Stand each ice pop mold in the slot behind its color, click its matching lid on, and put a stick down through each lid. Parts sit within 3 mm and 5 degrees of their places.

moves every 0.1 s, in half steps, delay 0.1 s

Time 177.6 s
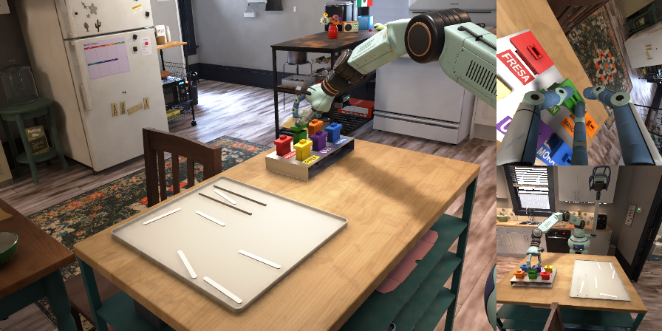C524 R535610586445572542527468591019t500481646i513508645m485510647e598537482

hold
hold
hold
hold
R500508500
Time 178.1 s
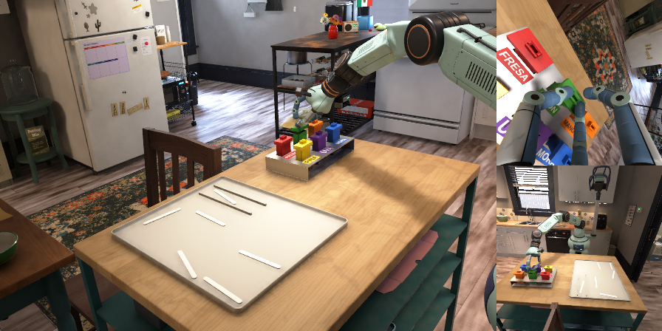C524 R535611586445572542527468591019t500481646i513508645m485510647e598537483

R500514500499498502500
R500514500
R500510500500500500500
R500510500
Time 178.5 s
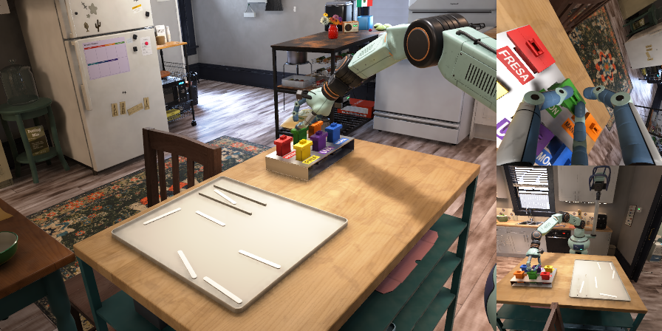C524 R535613586444572542527468591019t500481646i513508645m485510647e598539483

R500512500
R500516500
R500520500
R500524500
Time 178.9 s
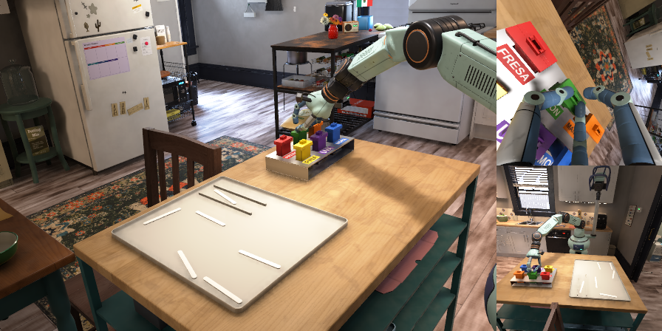C524 R535615586444572542527468591019t500482645i513508645m485511647e598540484

R499530502
R501534503t500502500i499499500m504493498
R501538503i498498499m506492497
Ri497498499m506491497
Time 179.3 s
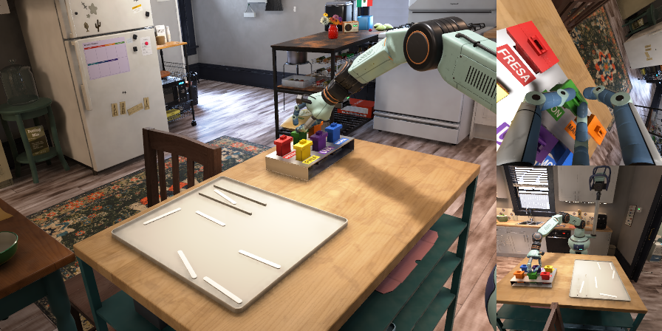C524 R535616586444571542527468591016t500486643i513508645m487514646e597541484

Rt500500501i497498498m506489496
R501524505
R501512505m505493498
R501502505t500500501i501500500m502497499
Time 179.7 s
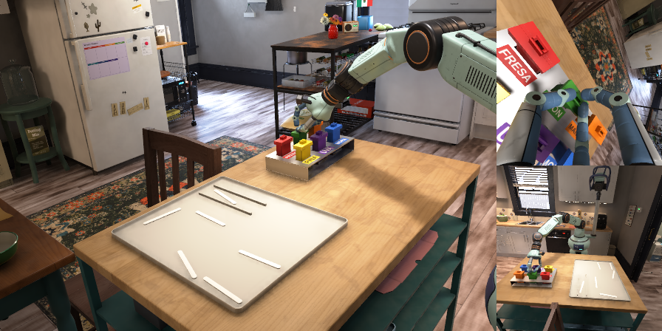C524 R535616585444571542528468591014t500486643i510506643m487515646e597541484

R501494505t500499500i502501501m499501500
R501492503t500498499i504503501m498503499
R499492502t500496499i506504501m496503499
R499490502t500489501i510506502m490502500
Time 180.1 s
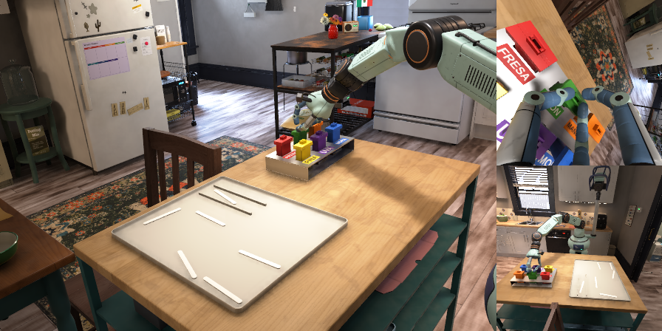C524 R535615586444572542527468591019t500483644i513507644m486516646e598540484

R500490500t500489502i510506502m491500500
R500492500t500492502i508504502m493498500
R500492500t500497502i505503502m497498501
R500492500
